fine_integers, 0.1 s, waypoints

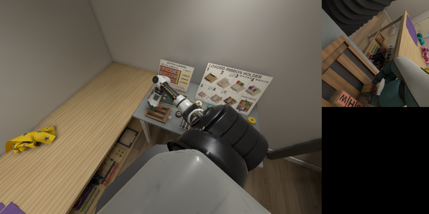R 411 -338 53, 25 11 -96, -39 92 0, 7, tips 15 31 124, 16 60 125, 7 45 63, -10 43 56, -22 42 51. Base. Head -44 55. Camera 43 -55 737, 41 -40 -82, -70 -71 0
41135,-33780,5314,-5704,28176,846,660,1543,3094,12399,1629,6029,12525,679,4479,6279,-1007,4252,5592,-2206,4178,5061,0,0,0,-7745,9657

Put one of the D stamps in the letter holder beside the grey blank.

41163,-33750,5314,-5677,28205,796,0,1826,4794,11897,1858,4427,11912,674,4497,6343,-1021,4250,5585,-2132,4087,5104,62,18,8,-7718,9655
